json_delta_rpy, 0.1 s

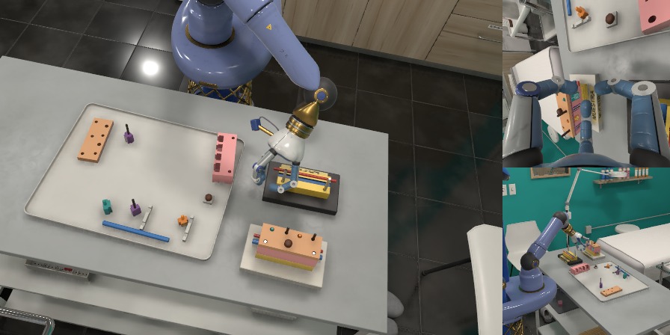R 615 272 927, 60 -32 -74, -50 56 -66, 28, tips 0 -22 133, 19 11 133, -19 11 133. Base. Camera 1162 271 1805, -56 -3 -83, -20 98 9

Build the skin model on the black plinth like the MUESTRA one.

{"arm": {"position": {"x": 10.9, "y": -12.8, "z": -0.2}, "rotation": {"roll": 3.3, "pitch": -4.7, "yaw": -6.2}}}
